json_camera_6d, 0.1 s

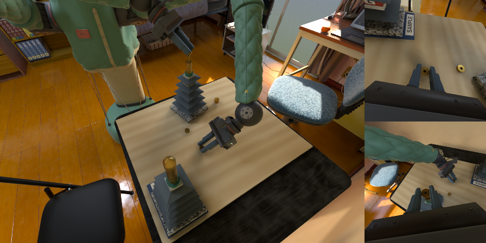R 21 -250 558, 70 64 31, -41 71 -57, 21. L 79 98 632, -69 60 40, -28 -73 62, 21. Camera 1319, -4 -64 -77
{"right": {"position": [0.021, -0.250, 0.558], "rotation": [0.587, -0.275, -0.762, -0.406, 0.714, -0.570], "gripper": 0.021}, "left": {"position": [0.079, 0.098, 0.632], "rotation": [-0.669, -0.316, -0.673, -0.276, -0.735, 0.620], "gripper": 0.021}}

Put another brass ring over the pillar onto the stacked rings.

{"right": {"position": [0.021, -0.249, 0.560], "rotation": [0.587, -0.275, -0.761, -0.406, 0.714, -0.571], "gripper": 0.015}, "left": {"position": [0.080, 0.098, 0.632], "rotation": [-0.669, -0.317, -0.673, -0.276, -0.734, 0.620], "gripper": 0.015}}
